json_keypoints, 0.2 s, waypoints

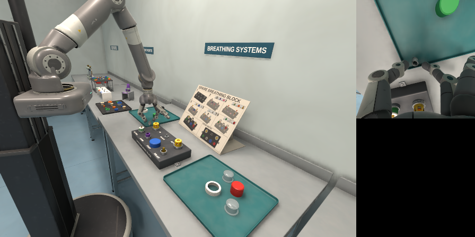R 465 234 49, 4 0 -100, 100 0 4, 32, tips 0 -29 176, 30 124 158, 0 26 178, -30 121 160. Base. Camera 355 -786 487, 26 88 -39, 96 -27 4
{"arm": {"points": [460.1, 234.3, 168.9, 438.8, 234.2, 48.0, 490.3, 234.4, 49.9], "thumb": [0.0, -28.6, 176.1], "index": [30.3, 123.6, 158.0], "middle": [0.0, 26.2, 178.4], "ring": [-30.3, 121.0, 160.3]}, "base": [0.0, 0.0, 0.000]}

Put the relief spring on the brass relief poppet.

{"arm": {"points": [460.0, 234.5, 155.4, 442.8, 234.3, 34.7, 485.9, 234.8, 36.3], "thumb": [0.0, -24.6, 175.1], "index": [30.3, 124.6, 157.0], "middle": [0.0, 21.7, 177.7], "ring": [-30.3, 124.3, 157.4]}}
